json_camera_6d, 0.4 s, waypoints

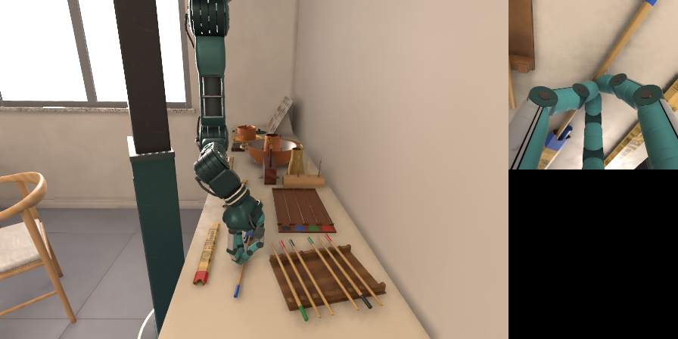R -26 216 673, -1 94 34, -99 -5 11, 2, tips 0 -3 150, 11 6 154, -11 6 154. Base. Camera 460, 1 -94 -35
{"arm": {"position": [-0.026, 0.216, 0.673], "rotation": [-0.118, 0.334, -0.935, -0.993, -0.046, 0.109], "gripper": 0.002, "thumb": [0.000, -0.003, 0.150], "index": [0.011, 0.006, 0.154], "middle": [-0.011, 0.006, 0.154]}, "base": [0.000, 0.000, 0.000]}

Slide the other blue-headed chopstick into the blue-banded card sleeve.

{"arm": {"position": [-0.026, 0.216, 0.673], "rotation": [-0.118, 0.334, -0.935, -0.993, -0.046, 0.108], "gripper": 0.004, "thumb": [0.000, -0.004, 0.150], "index": [0.012, 0.007, 0.154], "middle": [-0.012, 0.007, 0.154]}, "base": [0.000, 0.000, 0.001]}
